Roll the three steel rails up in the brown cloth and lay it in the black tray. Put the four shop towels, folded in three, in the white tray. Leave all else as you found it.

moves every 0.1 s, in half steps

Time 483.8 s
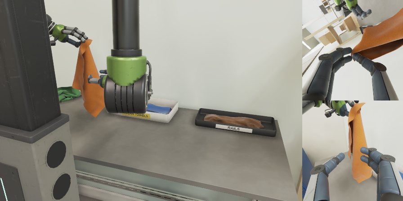C521 R443573511437500577577500563037t500473646i512527647m488526647e487551395 L426540539594526478493579560000t500507642i512490646m488492646e385552464

R454544502502522501500
R451550505500524500500
R447552507500526500500
R445552508499528502500
R444550510499528502500
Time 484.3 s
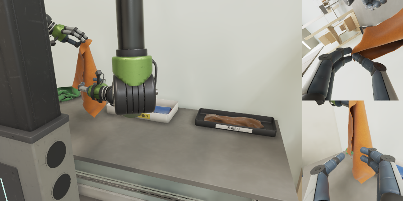C521 R434582513451499587587500549037t500473646i512527647m488526647e491551394 L426540539594526478493579560000t500507642i512490646m488492646e385552464

R445546516498528499500
R447542520498526499500
R452536527498524499500
R457532534498522499500
R463528535498520499500
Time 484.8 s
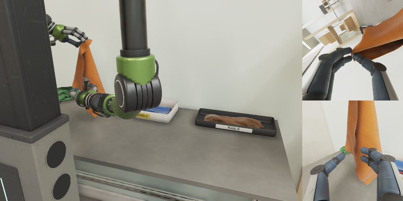C521 R425590518466499594594501534037t500473646i512527647m488526647e493552401 L426540539594526478493579560000t500507642i512490646m488492646e385552464

R469522534498516499500
R478514524500510500500
R488508514500506500500
hold
hold
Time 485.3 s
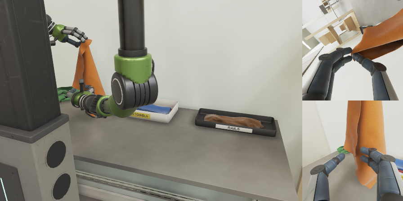C521 R421593523472500596596500528037t500473646i512527647m488526647e491552407 L426540539594526478493579560000t500507642i512490646m488492646e385552464

hold
hold
R497498501
R496494502
R494494505
R491492506
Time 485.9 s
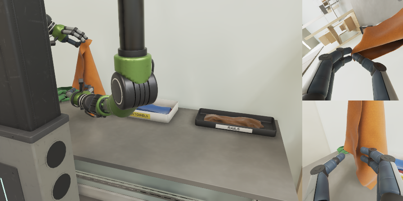C521 R421592523472500596596500528037t500473646i512527647m488526647e491552408 L426540539594526478493579560000t500507642i512490646m488492646e385552464

R489492509501500498500
R486492510
R486494510
R485496511
R485498511
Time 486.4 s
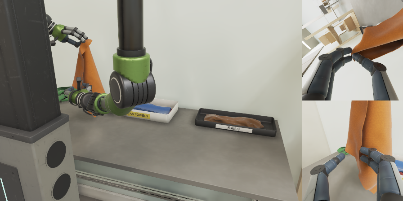C521 R418591526472500596596500528037t500473646i512527647m488526647e489552410 L426540539594526478493579560000t500507642i512490646m488492646e385552464

R484498513
R482498512
R482500512
R483500510
R483498510
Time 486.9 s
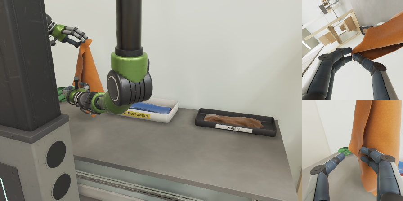C521 R415591528472500596596500528037t500473646i512527647m488526647e487552414 L426540539594526478493579560000t500507642i512490646m488492646e385552464

R483498510
R487498508
R491498506
hold
hold
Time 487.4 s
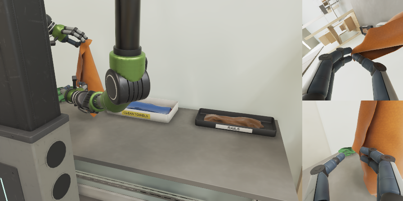C521 R412591530472500596596500528037t500473646i512527647m488526647e486552416 L426540539594526478493579560000t500507642i512490646m488492646e385552464

hold
hold
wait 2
R502500497
hold
hold
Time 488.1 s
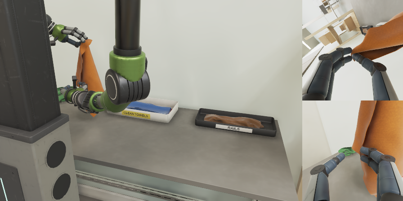C521 R413591530472500596596500528037t500473646i512527647m488526647e486552416 L426540539594526478493579560000t500507642i512490646m488492646e385552464

hold
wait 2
R504496501
R511492505
R514490507500502500500
R516488509
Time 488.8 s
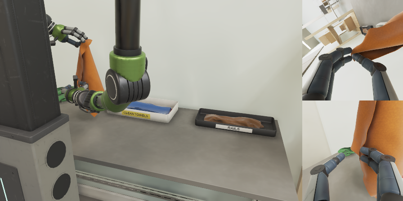C521 R414591531472500596596500528037t500473646i512527647m488526647e486552416 L426540539594526478493579560000t500507642i512490646m488492646e385552464

hold
R508494503
hold
hold
hold
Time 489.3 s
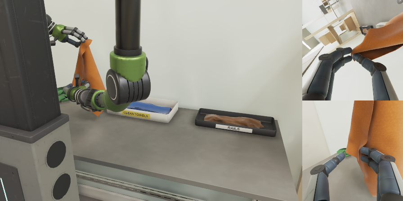C521 R415590532473500596596500527037t500473646i512527647m488526647e486552416 L426540539594526478493579560000t500507642i512490646m488492646e385552464

hold
hold
hold
hold
hold
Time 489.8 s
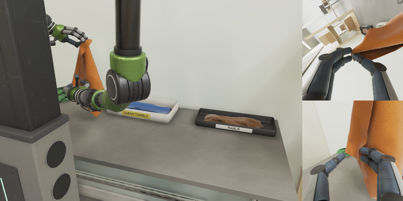C521 R415590532473500596596500527037t500473646i512527647m488526647e486552416 L426540539594526478493579560000t500507642i512490646m488492646e385552464

hold
hold
hold
hold
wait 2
R505498493
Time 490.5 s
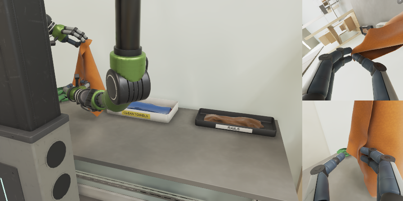C521 R415590532473500596596500527037t500473646i512527647m488526647e486552416 L426540539594526478493579560000t500507642i512490646m488492646e385552464

R510500490499500502500
R515500486
R517502483
R520502482
R520502482
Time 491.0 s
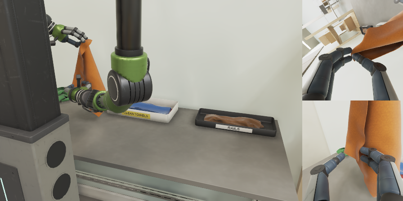C521 R417590530473500596596500527037t500473646i512527647m488526647e488552413 L426540539594526478493579560000t500507642i512490646m488492646e385552464

R520502482500498500500
R520504482
R517504483
R516502484
hold
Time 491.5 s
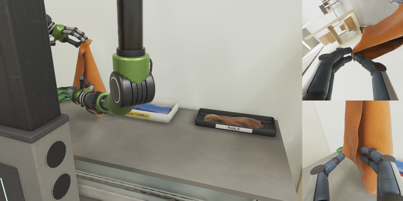C521 R421591527472500596596500528037t500473646i512527647m488526647e489552410 L426540539594526478493579560000t500507642i512490646m488492646e385552464

hold
R503500495
hold
hold
hold
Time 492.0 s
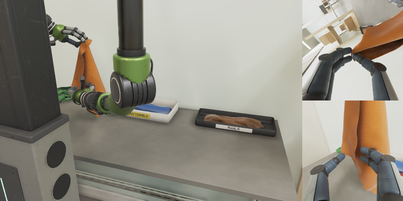C521 R422591527472500596596500528037t500473646i512527647m488526647e490552409 L426540539594526478493579560000t500507642i512490646m488492646e385552464

hold
hold
hold
hold
hold
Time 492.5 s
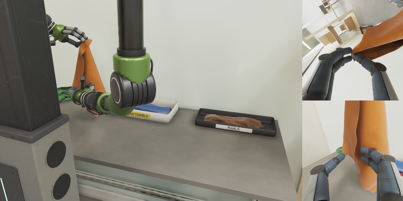C521 R422591526472500596596500528037t500473646i512527647m488526647e490552409 L426540539594526478493579560000t500507642i512490646m488492646e385552464

hold
hold
hold
hold
hold
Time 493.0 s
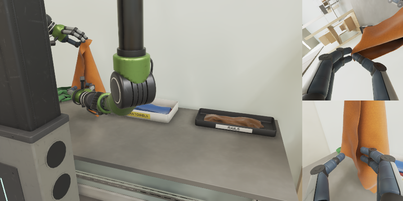C521 R422591526472500596596500528037t500473646i512527647m488526647e490552409 L426540539594526478493579560000t500507642i512490646m488492646e385552464

hold
R493498503
R484500509
R477500516
R472502519
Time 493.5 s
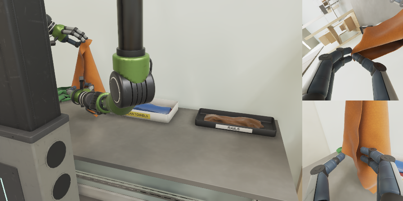C521 R420591528472500596596500528037t500473646i512527647m488526647e489552411 L426540539594526478493579560000t500507642i512490646m488492646e385552464

R468500522
R469502520501502498500
R469500520
R474502516
R482500512
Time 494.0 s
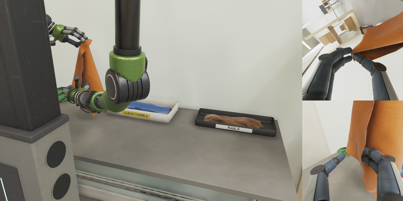C521 R414592532473500596596500527037t500473646i512527647m488526647e485552417 L426540539594526478493579560000t500507642i512490646m488492646e385552464

hold
hold
hold
hold
hold
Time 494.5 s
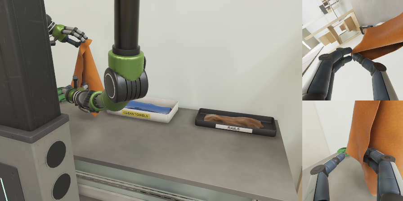C521 R413592533473500596596500527037t500473646i512527647m488526647e484552418 L426540539594526478493579560000t500507642i512490646m488492646e385552464

hold
hold
hold
hold
hold
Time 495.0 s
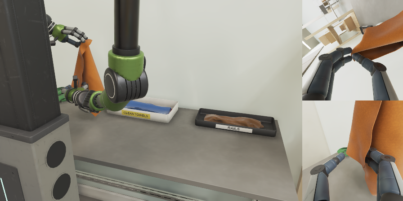C521 R413592533473500596596500527037t500473646i512527647m488526647e484552418 L426540539594526478493579560000t500507642i512490646m488492646e385552464

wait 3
R502498497t500502500i500498500m500498500
R503498495t500507498i500495499m500495499
R506498495t500501500i500499500m500499500
R506498495t500505499i500496499m500496499
R508498496t500502501i500497500m500497500
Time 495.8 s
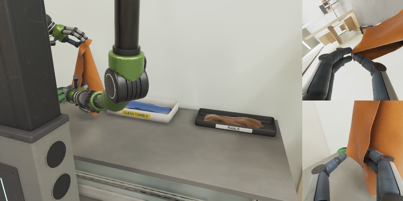C521 R413592533473500596596500527028t500477645i512523646m488522646e485552418 L426540539594526478493579560000t500507642i512490646m488492646e385552464

R508498496t500502500i500498500m500498500
R508498496500498500500t500506498i500495499m500495499
R506498495t500504500i500496500m500496500
R506498495
R506500495t500502502i500497501m500497501
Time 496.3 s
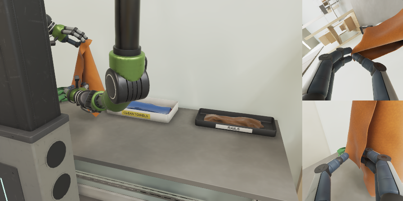C521 R415592532472500596596500528018t500482645i512518646m488518646e485552417 L426540539594526478493579560000t500507642i512490646m488492646e385552464

R506500495t500503501i500496501m500497501
R506498495t500504500i500496500m500496500
R506498495t500505500i500495500m500495500
R506498495t500505500i500494500m500495500
R506498495t500505500i500495500m500495500
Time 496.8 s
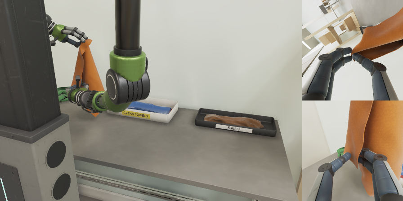C521 R416592532472500596596500528006t500489646i512511647m488512647e486552416 L426540539594526478493579560000t500507642i512490646m488492646e385552464

R506498495t500505500i500494500m500495500
Rt500505500i500494500m500495500
Rt500505500i500494500m500495500
Rt500506500i500494500m500494500
Rt500503499i500493499m500493499
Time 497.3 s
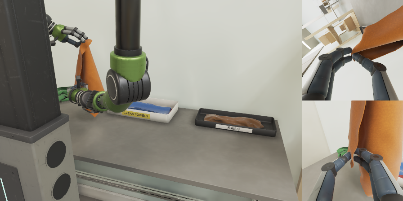C521 R416592531472500596596500528000t500491648i512507649m488508648e486552416 L426540539594526478493579560000t500507642i512490646m488492646e385552464

Rt500505498i500495498m500494498
Rt500512495i500491496m500491496
Rt500518492i500487494m500488494
Rt500521490i500484493m500486493
hold
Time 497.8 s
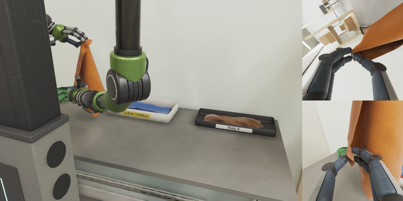C521 R416592531472500596596500528000t500492647i512506648m488506648e486552416 L426540539594526478493579560000t500507642i512490646m488492646e385552464

Rt500520490
hold
hold
hold
hold
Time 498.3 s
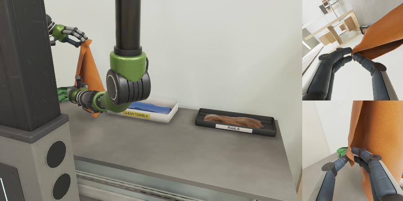C521 R416592531472500596596500528000t500492647i512506648m488506648e486552416 L426540539594526478493579560000t500507642i512490646m488492646e385552464

hold
hold
hold
hold
hold
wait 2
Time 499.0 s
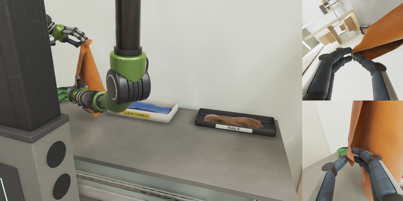C521 R416592531472500596596500528000t500492647i512506648m488506648e486552416 L426540539594526478493579560000t500507642i512490646m488492646e385552464

hold
hold
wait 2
R513498495498500496500 L501500498498494499500
R526498491497502491500 L501500498496488499500
R538498487496502485500 L501502498494482498500
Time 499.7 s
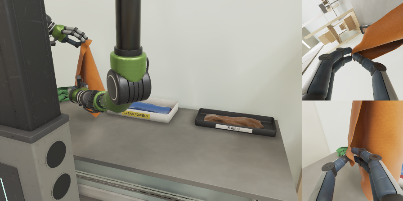C521 R417592531472501596596498528000t500492647i512505648m488506648e487552414 L426540539595525480492580560000t500507642i512490646m488492646e385552464

R545498485494502481500 L501502498491480499500
R547496484495502479500 L501504498491478499500
R552496485494502477500 L500504500491476499500
R554496486493502475500 L502504501490474498500
R555496484493504475500 L501504503488472499500
